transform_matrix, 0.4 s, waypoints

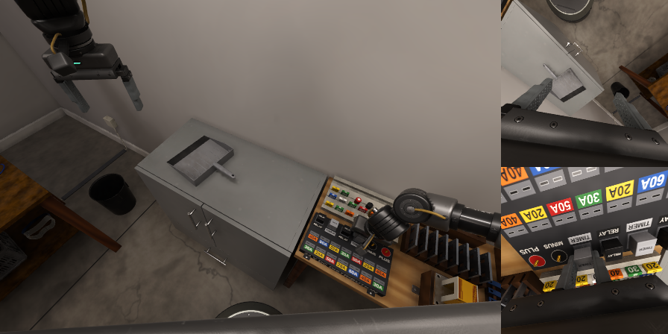R 386 -409 53, 19 -12 -98, 55 83 0, 27. L 552 288 508, 0 0 -100, 0 100 0, 110. Base. Camera 125 -4 806, 62 -3 -79, -5 -100 0
right matrix: -0.812 0.554 0.185 0.386 0.540 0.833 -0.122 -0.409 -0.222 0.001 -0.975 0.053; gripper: 0.027
left matrix: -1.000 0.000 -0.001 0.552 0.000 1.000 0.000 0.288 0.001 0.000 -1.000 0.508; gripper: 0.110
base: 0.000 0.000 0.000

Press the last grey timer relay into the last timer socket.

right matrix: -0.812 0.553 0.187 0.386 0.539 0.833 -0.122 -0.409 -0.223 0.002 -0.975 0.029; gripper: 0.000
left matrix: -1.000 -0.001 -0.001 0.552 -0.001 1.000 0.000 0.288 0.001 0.000 -1.000 0.507
